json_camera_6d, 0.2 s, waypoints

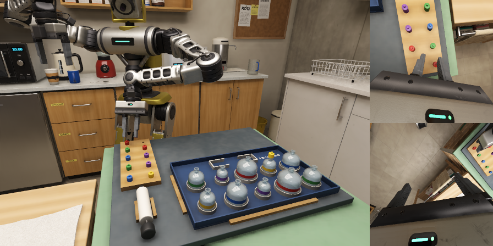R -459 -220 728, 0 92 38, 94 13 -31, 110. L -199 42 746, -3 99 -14, -100 -2 6, 30. Base. Camera 1207, 0 -92 -38
{"right": {"position": [-0.459, -0.220, 0.728], "rotation": [0.332, -0.361, 0.871, 0.943, 0.131, -0.306], "gripper": 0.110}, "left": {"position": [-0.199, 0.042, 0.746], "rotation": [-0.054, -0.137, -0.989, -0.998, -0.022, 0.057], "gripper": 0.030}, "base": [0.000, 0.000, 0.000]}

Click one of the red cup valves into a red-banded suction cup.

{"right": {"position": [-0.459, -0.221, 0.728], "rotation": [0.332, -0.361, 0.871, 0.943, 0.130, -0.306], "gripper": 0.110}, "left": {"position": [-0.216, 0.045, 0.754], "rotation": [-0.055, -0.136, -0.989, -0.998, -0.025, 0.059], "gripper": 0.030}, "base": [0.000, 0.000, 0.000]}
